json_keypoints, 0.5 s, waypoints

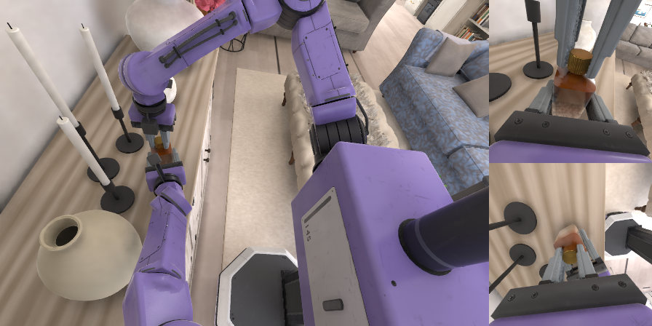R 485 -312 931, 0 0 -100, -100 -3 0, 26. L 485 -314 865, 34 -89 -30, -94 -35 0, 59. Camera 319 81 1423, -12 -58 -81, -99 -2 16
{"right": {"points": [484.4, -312.5, 1050.8, 508.1, -311.7, 930.9, 461.9, -312.9, 930.7]}, "left": {"points": [445.1, -206.5, 901.5, 448.7, -327.4, 865.1, 522.2, -299.7, 865.1]}}

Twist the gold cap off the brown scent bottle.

{"right": {"points": [483.7, -314.2, 1052.4, 494.0, -297.3, 932.5, 474.0, -330.0, 932.3]}, "left": {"points": [446.0, -206.3, 901.5, 453.3, -325.8, 865.1, 519.4, -300.9, 865.1]}}
